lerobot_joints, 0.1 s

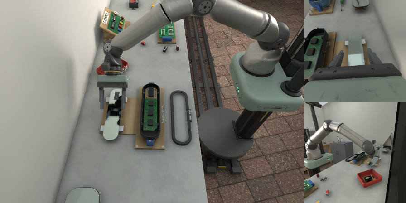R joints -8 58 2 66 59 64 66, 695 273 61, 0 79 -61, 100 0 0, 72. Torso joints 506. Camera 533 724 709, 1 -59 -81, -100 -2 0
{"j1.pos": -7.6, "j2.pos": 57.8, "j3.pos": 1.5, "j4.pos": 66.1, "j5.pos": 59.2, "j6.pos": 63.5, "j7.pos": 66.5, "grip.pos": 65, "t1.pos": 505.7}

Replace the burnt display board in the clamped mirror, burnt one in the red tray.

{"j1.pos": -7.6, "j2.pos": 58.0, "j3.pos": 1.5, "j4.pos": 66.0, "j5.pos": 59.2, "j6.pos": 63.5, "j7.pos": 66.5, "grip.pos": 65, "t1.pos": 505.8}
